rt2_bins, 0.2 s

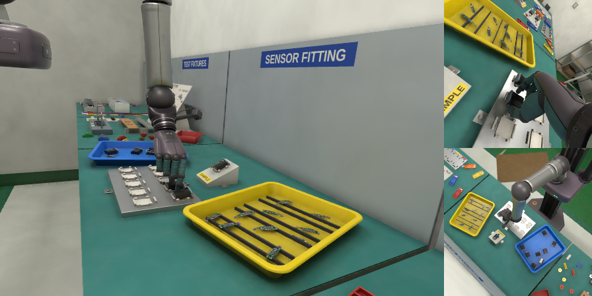R 430 -141 832, 0 0 -100, -2 -100 0, 23, tips 15 20 124, 15 71 126, 7 44 63, -10 43 57, -22 42 52. Base. Camera 208 -797 1096, 46 86 -23, 89 -46 7

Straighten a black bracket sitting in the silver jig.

0 128 128 128 128 128 128 187 128 130 128 128 128 128 128 129 130 128 128 130 127 128 129 128 128 128
